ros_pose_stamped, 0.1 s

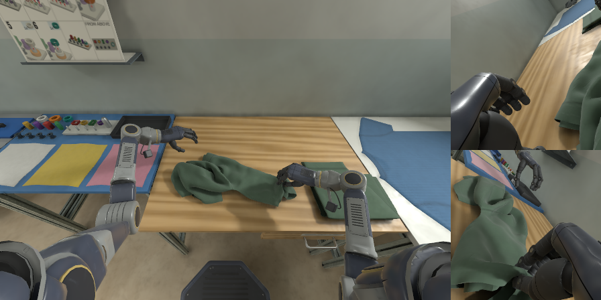R 449 -230 185, 22 39 -90, 44 78 44, 0, tips 15 36 126, 22 51 126, 2 51 126, -13 47 122, -28 49 110. L 617 170 227, 19 -44 -88, -36 80 -48, 60, tips 15 -9 124, 21 -84 125, 4 -84 125, -13 -84 122, -28 -87 109. Base. Head 0 49. Camera 112 0 776, 66 0 -75, 0 -100 0
right_pose: {position: {x: 0.4485, y: -0.2295, z: 0.1847}, orientation: {x: 0.245, y: 0.943, z: 0.220, w: 0.058}}
right_gripper: {position: 0.0005}
right_thumb: {thumb_x: 0.0151, thumb_y: 0.0359, thumb_z: 0.1256}
right_index: {index_x: 0.0222, index_y: 0.0513, index_z: 0.1260}
right_middle: {middle_x: 0.0016, middle_y: 0.0514, middle_z: 0.1256}
right_ring: {ring_x: -0.0126, ring_y: 0.0473, ring_z: 0.1220}
right_little: {little_x: -0.0281, little_y: 0.0486, little_z: 0.1096}
left_pose: {position: {x: 0.6170, y: 0.1698, z: 0.2274}, orientation: {x: -0.202, y: 0.948, z: -0.240, w: 0.050}}
left_gripper: {position: 0.0595}
left_thumb: {thumb_x: 0.0154, thumb_y: -0.0095, thumb_z: 0.1239}
left_index: {index_x: 0.0211, index_y: -0.0841, index_z: 0.1253}
left_middle: {middle_x: 0.0036, middle_y: -0.0839, middle_z: 0.1249}
left_ring: {ring_x: -0.0127, ring_y: -0.0843, ring_z: 0.1219}
left_little: {little_x: -0.0280, little_y: -0.0870, little_z: 0.1094}
base: {forward: 0.0000, left: 0.0000, turn_left: 0.000}
head: {pan: 0.002, tilt: 0.852}

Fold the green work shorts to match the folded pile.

right_pose: {position: {x: 0.4607, y: -0.2155, z: 0.2172}, orientation: {x: 0.253, y: 0.938, z: 0.229, w: 0.061}}
right_gripper: {position: 0.0000}
right_thumb: {thumb_x: 0.0200, thumb_y: 0.0767, thumb_z: 0.1048}
right_index: {index_x: 0.0183, index_y: 0.0293, index_z: 0.1153}
right_middle: {middle_x: 0.0045, middle_y: 0.0404, middle_z: 0.1197}
right_ring: {ring_x: -0.0125, ring_y: 0.0467, ring_z: 0.1218}
right_little: {little_x: -0.0280, little_y: 0.0485, little_z: 0.1096}
left_pose: {position: {x: 0.6169, y: 0.1699, z: 0.2273}, orientation: {x: -0.202, y: 0.948, z: -0.240, w: 0.050}}
left_gripper: {position: 0.0593}
left_thumb: {thumb_x: 0.0155, thumb_y: -0.0095, thumb_z: 0.1239}
left_index: {index_x: 0.0211, index_y: -0.0842, index_z: 0.1253}
left_ring: {ring_x: -0.0127, ring_y: -0.0837, ring_z: 0.1218}
left_little: {little_x: -0.0279, little_y: -0.0870, little_z: 0.1094}
base: {forward: 0.0001, left: 0.0000, turn_left: 0.000}
head: {pan: 0.001, tilt: 0.852}
